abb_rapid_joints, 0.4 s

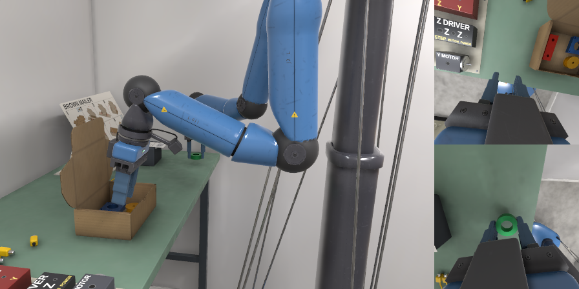R joints 45 10 80 -4 -84 33, 387 -541 44, 3 -13 -99, -97 -22 0, 44. L joints 2 -13 127 0 -102 0, 388 224 161, 21 1 -98, 2 -100 0, 35. Torso joints 824. Base. Camera 73 984 478, 14 -96 -24, -99 -15 3
T_ROB_R: MoveAbsJ [44.6,10.4,80.5,-4.1,-84.1,32.7], vmax, fine, tool0;
T_ROB_R: g_MoveTo 43.8;
T_ROB_L: MoveAbsJ [1.6,-12.8,126.5,-0.1,-101.6,-0.2], vmax, fine, tool0;
T_ROB_L: g_MoveTo 34.7;
Set_torso [823.6];
Set_base [0.0,0.0,0.0];

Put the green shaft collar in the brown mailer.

T_ROB_R: MoveAbsJ [35.2,4.0,96.0,-5.2,-94.1,42.6], vmax, fine, tool0;
T_ROB_R: g_MoveTo 33.8;
Set_base [0.0,-0.1,0.0];
